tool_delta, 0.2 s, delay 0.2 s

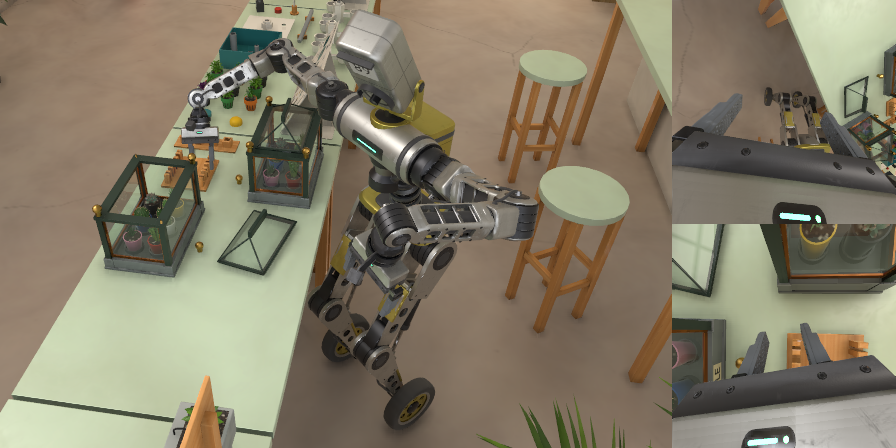R -375 1214 1650, 5 88 -47, -99 0 -10, 45. L 95 933 883, -16 97 20, -59 -26 77, 110. Base. Camera 1315, 2 66 75, 100 -4 0

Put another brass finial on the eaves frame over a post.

R444427507541512432500 L500500500 B500500500
